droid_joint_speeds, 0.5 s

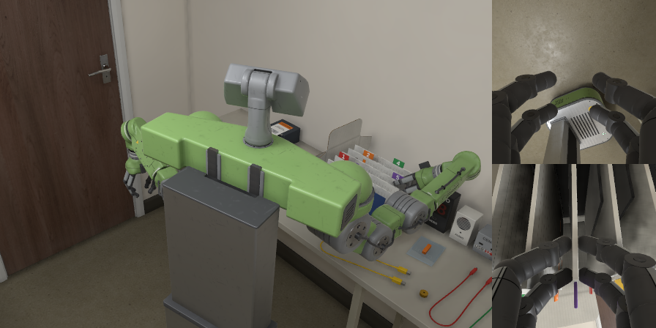R joints 17 49 26 28 99 -135 -116, 682 -185 203, 8 73 -68, -96 24 14, 4, tips 18 -9 147, 18 11 147, -18 11 147, -18 -8 147. L joints 70 -7 82 35 56 -143 140, 235 622 106, 0 0 -100, 90 -44 0, 33, tips 18 25 147, 18 -25 147, -18 -25 147, -18 25 147. Torso joints 673. Base. Camera -778 -501 1198, 70 46 -55, 56 -83 2

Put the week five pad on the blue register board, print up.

[0.04, -0.02, 0.09, -0.03, 0.13, -0.06, 0.08, 1.00, 0.000, 0.045, -0.029, 0.000, -0.065, -0.044, 0.000, -0.064, -0.044, 0.000, 0.063, -0.046, 0.01, 0.00, 0.00, 0.00, 0.00, 0.00, 0.00, 0.73, 0.000, 0.000, 0.000, 0.000, 0.000, 0.000, 0.000, 0.000, 0.000, 0.000, 0.000, 0.000, 0.000, 0.000, 0.000, 0.000]
